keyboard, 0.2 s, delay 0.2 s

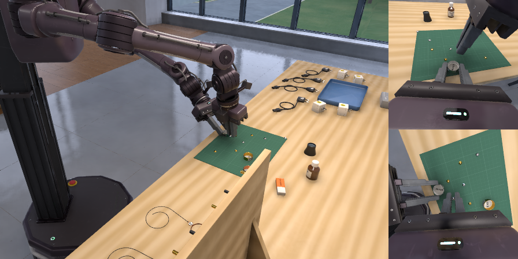R 135 562 911, 18 97 18, 70 0 -71, 8. L 113 583 961, 58 50 -65, -74 0 -67, 29. Camera 602, 1 52 85, 100 -1 0

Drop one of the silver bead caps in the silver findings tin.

R> a7 w14 i5 l5 L> x3
